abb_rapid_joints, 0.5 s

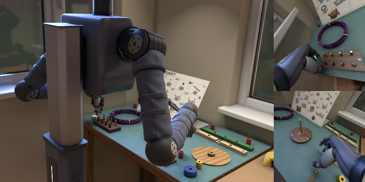R joints -18 30 -13 124 38 -58 13, 353 -139 86, -13 36 -92, 95 31 -1, 45, tips 15 6 125, 15 87 125, 6 43 74, -10 40 66, -21 39 59. L joints -44 12 16 135 2 -59 30, 268 356 73, 0 0 -100, -88 -47 0, 10, tips 15 -29 124, 15 -64 126, 6 -44 75, -10 -40 67, -21 -39 60. Torso joints 778. Base. Camera -588 -953 658, 63 73 -28, 76 -64 4
T_ROB_R: MoveAbsJ [-17.5,30.2,-13.2,124.4,38.0,-58.0,13.3], vmax, fine, tool0;
T_ROB_R: g_MoveTo 44.7;
T_ROB_R: Set_thumb [14.6,5.7,124.6];
T_ROB_R: Set_index [14.9,87.5,125.4];
T_ROB_R: Set_middle [6.4,43.3,74.3];
T_ROB_R: Set_ring [-9.6,40.2,65.8];
T_ROB_R: Set_little [-21.2,38.8,59.3];
T_ROB_L: MoveAbsJ [-44.3,11.8,16.0,134.6,1.9,-59.4,29.9], vmax, fine, tool0;
T_ROB_L: g_MoveTo 9.6;
T_ROB_L: Set_thumb [15.1,-29.0,124.1];
T_ROB_L: Set_index [15.5,-63.6,125.8];
T_ROB_L: Set_middle [6.1,-43.7,74.8];
T_ROB_L: Set_ring [-10.0,-40.3,66.6];
T_ROB_L: Set_little [-21.2,-39.5,59.8];
Set_torso [777.8];
Set_base [0.0,0.0,0.0];

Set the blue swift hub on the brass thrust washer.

T_ROB_R: MoveAbsJ [-41.0,32.6,6.3,129.2,38.7,-45.5,16.9], vmax, fine, tool0;
T_ROB_R: g_MoveTo 44.6;
T_ROB_R: Set_thumb [14.6,5.8,124.6];
T_ROB_R: Set_index [14.7,87.6,125.1];
T_ROB_R: Set_middle [6.4,43.3,74.4];
T_ROB_R: Set_ring [-9.7,40.2,65.9];
T_ROB_R: Set_little [-21.0,38.9,59.4];
T_ROB_L: MoveAbsJ [-44.3,11.8,16.0,134.6,1.9,-59.5,29.9], vmax, fine, tool0;
T_ROB_L: g_MoveTo 9.7;
T_ROB_L: Set_thumb [14.4,-29.2,124.1];
T_ROB_L: Set_index [15.3,-64.2,125.9];
T_ROB_L: Set_middle [6.0,-43.6,74.9];
T_ROB_L: Set_ring [-10.8,-40.3,66.2];
T_ROB_L: Set_little [-20.9,-39.5,59.9];
Set_base [-0.1,0.0,0.0];
